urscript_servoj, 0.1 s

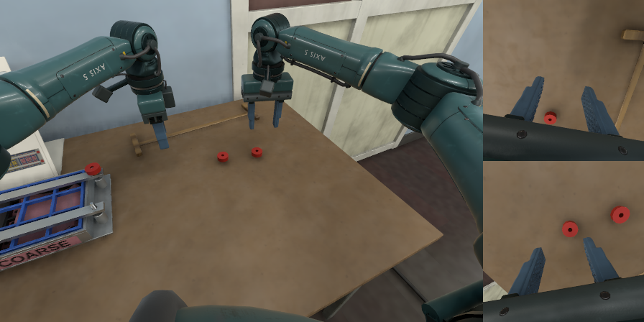R joints 88 33 -81 67 -95 97 -136, 578 -229 118, 0 0 -100, 17 99 0, 52. L joints 90 0 -83 43 -94 95 134, 593 23 119, 0 0 -100, 100 3 0, 51. Torso joints 263. Base. Head -17 43. Camera 108 -25 457, 70 -22 -68, -29 -96 0
servoj([1.5334, 0.5726, -1.4073, 1.1771, -1.6510, 1.6939, -2.3755]) # right
rq_move(135) # right
servoj([1.5790, 0.0054, -1.4535, 0.7504, -1.6467, 1.6566, 2.3472]) # left
rq_move(137) # left
set_torso([0.263])
set_base([0.000, 0.000, 0.0000])
set_head([-0.2994, 0.7492])

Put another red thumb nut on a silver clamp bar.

servoj([1.5340, 0.5719, -1.4076, 1.1778, -1.6514, 1.6946, -2.3742]) # right
servoj([1.5788, 0.0079, -1.4531, 0.7538, -1.6464, 1.6562, 2.3482]) # left
set_base([0.001, -0.028, -0.0099])
